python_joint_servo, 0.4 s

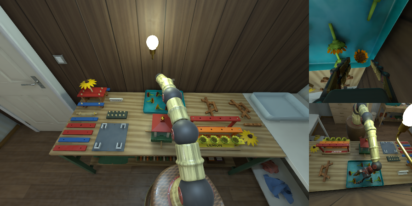R joints 13 63 18 36 -42 61 -70, 832 -350 86, 0 -60 -80, 97 -18 13, 70. Torso joints 236. Base. Camera 56 161 927, 62 -24 -75, -35 -94 0
arm.servo_j([0.226, 1.107, 0.306, 0.620, -0.729, 1.069, -1.217])
arm.gripper.move(0.070)
torso.move(0.236)
base.move(0.000, 0.000, 0.000)

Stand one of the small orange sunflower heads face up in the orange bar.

arm.servo_j([0.243, 1.163, 0.286, 0.585, -0.730, 1.060, -1.231])
arm.gripper.move(0.067)
